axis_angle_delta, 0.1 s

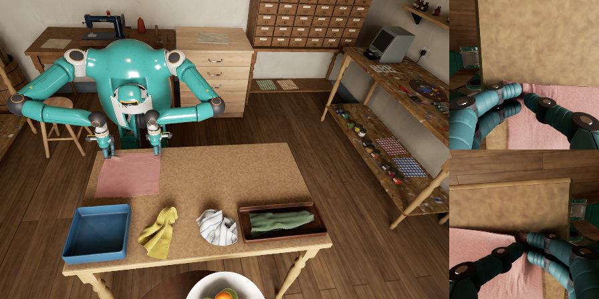R 317 -122 16, -4 0 -100, -100 2 4, 3, tips 0 -9 141, 12 11 144, -12 11 144. L 316 113 16, -3 -1 -100, 100 0 -3, 2, tips 0 8 141, 12 -11 143, -12 -10 143. Base. Camera 1329 250 1000, -71 15 -69, 15 99 7

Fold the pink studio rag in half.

right position: 0.2 0.0 0.0; rotation: 0.00 0.99 0.11 0.3; gripper: 0.0; thumb: 0.0 0.5 -0.1; index: 0.0 -0.5 -0.1; middle: 0.0 -0.5 -0.1
left position: 0.2 0.0 0.1; rotation: -0.02 1.00 -0.03 0.4; gripper: 0.0; thumb: 0.0 0.1 0.2; index: 0.0 0.0 0.2; middle: 0.0 0.0 0.1
